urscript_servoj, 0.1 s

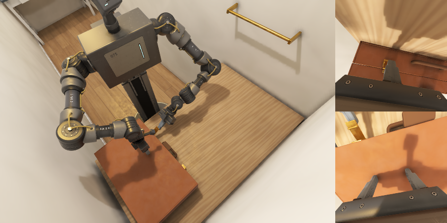R joints 93 22 -116 107 -68 -5 -106, 475 -175 922, 1 -4 -100, 99 17 0, 76. L joints 39 31 -83 110 -24 -22 47, 382 -31 854, 15 -80 -58, 98 18 0, 0. Torso joints 816. Base. Camera 902 -93 1927, -48 14 -87, 49 86 -14
servoj([1.6197, 0.3764, -2.0179, 1.8652, -1.1827, -0.0920, -1.8482]) # right
rq_move(79) # right
servoj([0.6885, 0.5361, -1.4422, 1.9172, -0.4202, -0.3799, 0.8256]) # left
rq_move(255) # left
set_torso([0.816])
set_base([0.000, 0.000, 0.0000])

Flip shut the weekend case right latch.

servoj([1.5973, 0.3760, -2.0324, 1.8760, -1.1715, -0.1320, -1.8419]) # right
rq_move(75) # right
servoj([0.6998, 0.5337, -1.4378, 1.9323, -0.4352, -0.3915, 0.8458]) # left
set_torso([0.815])
set_base([0.000, 0.000, 0.0001])
